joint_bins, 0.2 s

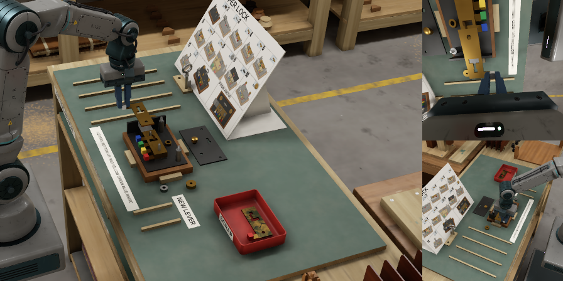R joints -11 7 14 113 -2 61 -61, 430 165 999, 0 0 -100, -100 4 0, 11. Torso joints 437. Base. Camera -87 -1337 2104, 37 70 -61, 90 -43 6

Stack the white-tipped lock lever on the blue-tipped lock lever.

141 122 119 135 130 126 106 0 128 128 128 128
